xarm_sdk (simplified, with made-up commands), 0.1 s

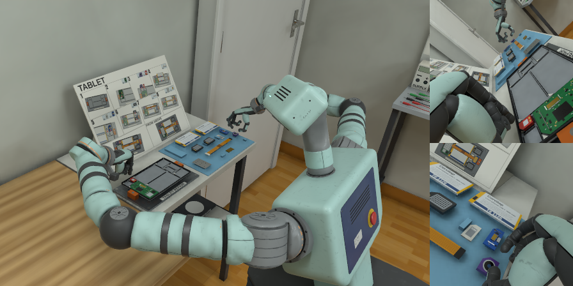R 598 -389 16, -1 32 -95, 100 1 -1, 12, tips 14 22 91, 14 57 91, 5 36 62. L 664 113 47, 3 -32 -95, -8 94 -32, 0, tips 18 -37 67, 14 -40 105, 5 -37 62. Base. Camera -104 866 814, 46 -73 -52, -81 -58 10
right.set_servo_cartesian([597.5, -389.3, 16.4, -179.6, -18.9, 90.5])
right.set_gripper_position(130)
right.move_thumb(14.3, 21.8, 90.8)
right.move_index(14.4, 57.0, 91.3)
right.move_middle(5.4, 36.3, 62.2)
left.set_servo_cartesian([664.4, 113.4, 47.4, -161.2, -0.1, -175.1])
left.set_gripper_position(0)
left.move_thumb(17.8, -37.2, 67.3)
left.move_index(14.5, -39.9, 104.5)
left.move_middle(5.2, -36.7, 62.3)
base.move(0.0, 0.0, 0.0)

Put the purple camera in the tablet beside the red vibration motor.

right.set_servo_cartesian([596.5, -388.0, 16.6, -179.7, -18.9, 90.5])
right.set_gripper_position(133)
right.move_thumb(14.2, 21.9, 90.8)
right.move_index(14.4, 57.1, 91.3)
right.move_middle(5.4, 36.9, 61.7)
left.set_servo_cartesian([664.2, 113.9, 46.9, -161.2, -0.1, -175.1])
left.move_thumb(17.8, -37.3, 67.4)
left.move_index(14.3, -39.5, 103.8)
left.move_middle(5.1, -36.1, 62.5)
base.move(0.1, 0.1, 0.0)
